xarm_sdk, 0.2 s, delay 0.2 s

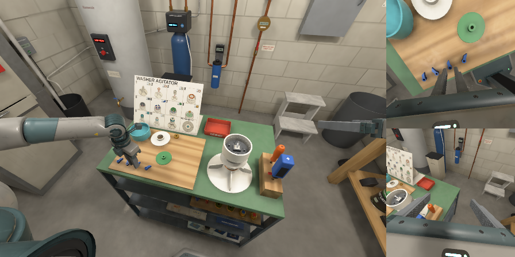R 611 -362 346, 69 35 -63, 37 -92 -11, 128. L 456 395 47, 0 0 -100, -31 -95 0, 22. Base. Camera 133 20 705, 68 17 -71, 24 -97 0
right.set_servo_cartesian([610.9, -362.3, 345.7, -170.3, -50.0, 14.7])
right.set_gripper_position(850)
left.set_servo_cartesian([456.1, 394.6, 47.1, 179.9, -0.1, -18.1])
left.set_gripper_position(148)
base.move(0.0, 0.0, 0.0)

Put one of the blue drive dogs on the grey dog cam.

right.set_servo_cartesian([610.8, -362.1, 345.9, -170.2, -50.0, 14.6])
left.set_servo_cartesian([457.1, 394.7, 31.9, 179.9, -0.1, -18.6])
base.move(0.1, -0.1, 0.0)
